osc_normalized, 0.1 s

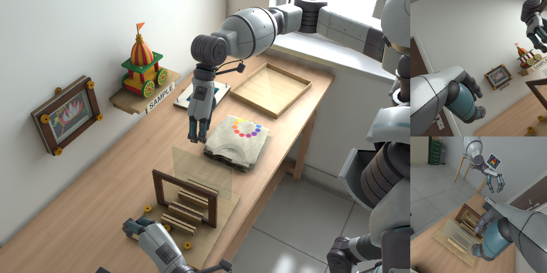R 591 86 262, 3 -5 -100, -20 98 -5, 30, tips 21 33 153, 33 83 155, 9 83 154. L 534 472 248, 75 -15 -64, -63 13 -77, 24, tips 21 -35 153, 30 -80 155, 6 -80 155. Base. Camera 115 820 1112, 38 -60 -71, -85 -53 -1

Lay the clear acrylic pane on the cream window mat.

[-0.024, 0.052, -0.044, 0.016, 0.016, -0.045, 0.49, 0.000, 0.000, 0.000, 0.000, 0.000, 0.000, 0.000, 0.000, 0.000, 0.000, 0.000, 0.000, 0.000, 0.000, 0.000, 0.59, 0.000, 0.000, 0.000, 0.000, 0.000, 0.000, 0.000, 0.000, 0.000, 0.000, 0.000, 0.000]
